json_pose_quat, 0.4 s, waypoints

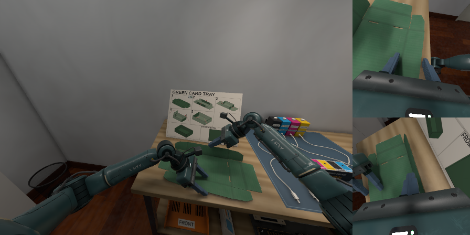R 582 -58 77, 7 66 -75, 99 -16 -5, 0. L 417 -31 17, 0 -72 -69, -100 5 -6, 60. Base. Camera 118 19 464, 86 18 -48, 21 -98 0
{"right": {"position": [0.582, -0.058, 0.077], "rotation": [0.248, -0.719, -0.597, -0.253], "gripper": 0.000}, "left": {"position": [0.417, -0.031, 0.017], "rotation": [0.265, 0.627, -0.674, 0.289], "gripper": 0.060}, "base": [0.000, 0.000, 0.000]}

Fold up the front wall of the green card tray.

{"right": {"position": [0.537, -0.075, 0.043], "rotation": [0.164, -0.796, -0.537, -0.227]}, "left": {"position": [0.414, -0.030, 0.018], "rotation": [0.265, 0.626, -0.674, 0.289]}}
